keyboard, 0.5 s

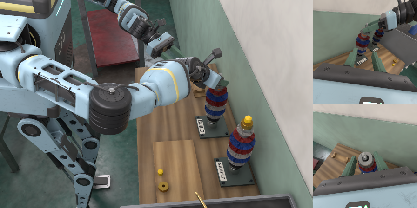R 209 709 844, 61 62 50, 63 0 -78, 51. L 73 711 957, 72 31 -62, -65 -1 -76, 43. Base. Camera 971, -1 70 71, 100 2 0

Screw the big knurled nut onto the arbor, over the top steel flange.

R> a46 r11 s43 k1 e2 j1
